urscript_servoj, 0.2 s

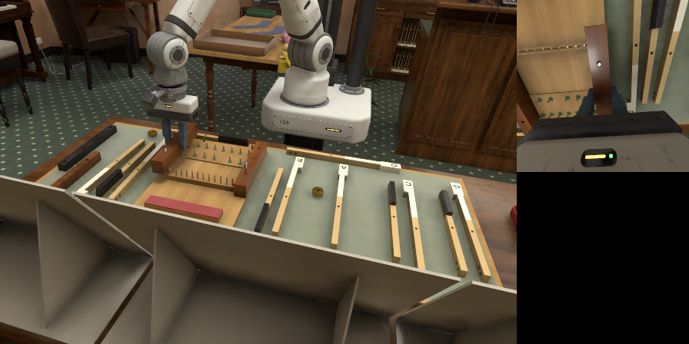R joints 30 30 108 0 42 149, 501 -256 78, 0 0 -100, 1 -100 0, 28. Torso joints 513. Base. Camera 1230 125 529, -81 -19 -55, -25 97 4
servoj([0.5273, 0.5244, 1.8826, 0.0042, 0.7330, 2.6021])
rq_move(190)
set_torso([0.513])
set_base([0.000, 0.000, 0.0000])

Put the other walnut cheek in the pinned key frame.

servoj([0.5286, 0.5322, 1.8874, 0.0044, 0.7198, 2.6006])
rq_move(255)
